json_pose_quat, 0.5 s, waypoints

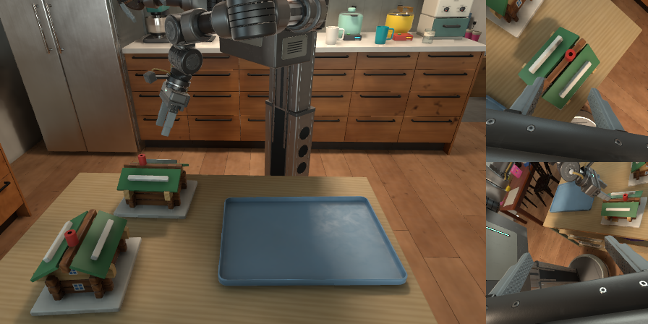R 419 -160 522, -15 79 -59, 92 -11 -38, 110. L 553 169 240, 42 -9 -90, -21 -98 0, 68. Base. Camera 877 1036 639, -50 -70 -51, -81 58 -2
{"right": {"position": [0.419, -0.160, 0.522], "rotation": [0.408, -0.719, -0.528, -0.195], "gripper": 0.110}, "left": {"position": [0.553, 0.169, 0.240], "rotation": [0.021, 0.970, -0.102, 0.218], "gripper": 0.068}, "base": [0.000, 0.000, 0.000]}

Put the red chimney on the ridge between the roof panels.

{"left": {"position": [0.544, 0.171, 0.246], "rotation": [0.020, 0.971, -0.102, 0.214], "gripper": 0.070}}
